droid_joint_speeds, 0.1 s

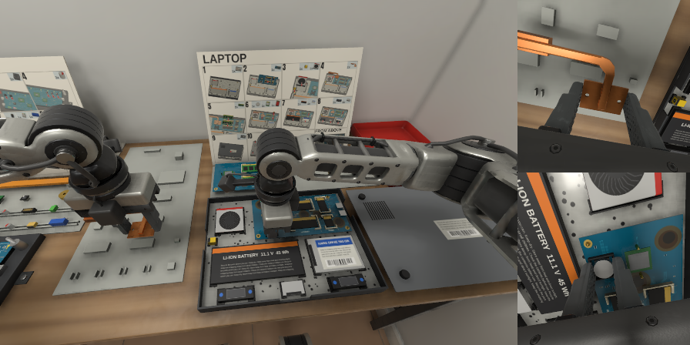R joints 68 28 -82 115 71 -96 -5, 346 -58 33, 0 0 -100, 100 0 0, 21. L joints 85 57 -90 127 -95 88 -110, 346 198 83, 0 0 -100, 1 -100 0, 48. Torso joints 366. Base. Head -6 46. Camera 120 -8 440, 69 -7 -72, -10 -100 0

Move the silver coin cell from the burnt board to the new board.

[0.15, -0.08, 0.13, -0.06, 0.19, -0.14, 0.01, 0.85, 0.00, 0.00, 0.00, -0.01, 0.00, 0.00, 0.00, 0.62, 0.000, 0.000, 0.000, 0.00, 0.00, 0.00]
